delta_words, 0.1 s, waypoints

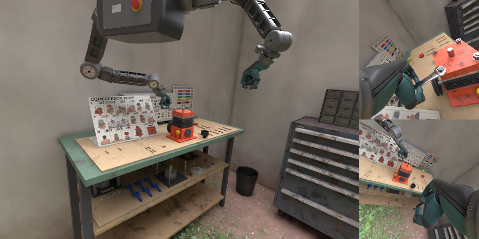R 318 43 811, -1 100 0, -29 0 96, 7, tips 17 31 106, 18 62 107, 7 44 74, -10 40 66. L -83 231 1198, 4 100 2, -53 4 -85, 2, tips 18 -34 106, 19 -57 107, 7 -45 62, -10 -43 55. Base. Camera 425, 2 24 97, 100 -6 0

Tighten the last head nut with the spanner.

R right 0 tipaway 0 open 1t499500500i500500500m500500499r500500499 L left 9 up 1 ccw 3 close 2t500493496i501506497m500500500r500500500 B500500500
